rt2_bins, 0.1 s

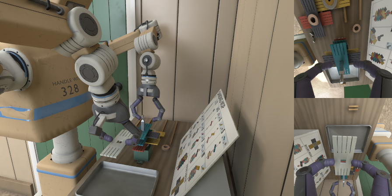R 332 -193 192, 2 34 -94, -100 6 0, 37, tips 0 -27 130, 0 27 130. L 340 63 149, -2 -20 -98, 99 -12 1, 47, tips 0 32 130, 0 -32 131. Base. Camera 522 -631 465, -24 93 -29, 97 25 0

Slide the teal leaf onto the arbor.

0 128 128 128 128 128 128 210 128 128 128 128 128 128 133 140 130 133 126 100 159 128 128 128 128 128 128 128 128 128
